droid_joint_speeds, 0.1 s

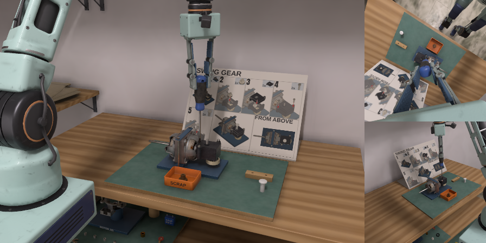R joints 3 25 -28 82 11 75 107, 506 -213 300, 0 -3 -100, -66 75 -2, 31. Torso joints 399. Base. Camera -453 -464 533, 90 29 -34, 30 -95 0

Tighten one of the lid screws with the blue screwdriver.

[0.28, -0.08, 0.39, 0.04, -0.16, -0.07, -2.00, 1.00, 0.000, 0.000, 0.000, 0.00]
